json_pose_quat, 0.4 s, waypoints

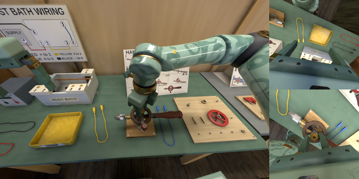R 372 -87 152, 0 1 -100, 69 -72 0, 34. L 407 238 299, 0 0 -100, 0 100 0, 110. Base. Head -12 44. Camera 168 -16 475, 70 -14 -70, -20 -98 0
{"right": {"position": [0.372, -0.087, 0.152], "rotation": [0.004, -0.928, -0.372, -0.003], "gripper": 0.034}, "left": {"position": [0.407, 0.238, 0.299], "rotation": [0.000, 0.000, -1.000, 0.000], "gripper": 0.110}, "base": [0.000, 0.000, 0.000], "head": [-0.201, 0.768]}

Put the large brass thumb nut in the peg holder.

{"right": {"position": [0.372, -0.087, 0.151], "rotation": [0.001, -0.996, 0.092, 0.000]}, "head": [-0.199, 0.768]}
